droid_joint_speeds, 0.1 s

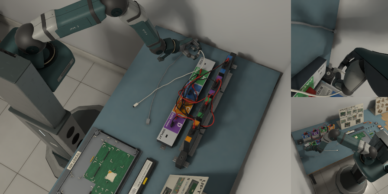R joints 48 70 92 -47 -74, 492 -524 85, 1 -88 -48, 100 4 -5, 2, tips 17 34 107, 19 56 108, 7 45 64. Torso joints 768. Base. Camera -371 -789 1431, 36 26 -89, 46 -88 -7

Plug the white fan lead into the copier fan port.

[0.09, 0.29, -0.43, 0.04, -0.01, 1.00, 0.000, 0.000, 0.000, 0.000, 0.000, 0.000, 0.000, 0.000, 0.000, 0.000, 0.000, 0.000, 0.00]
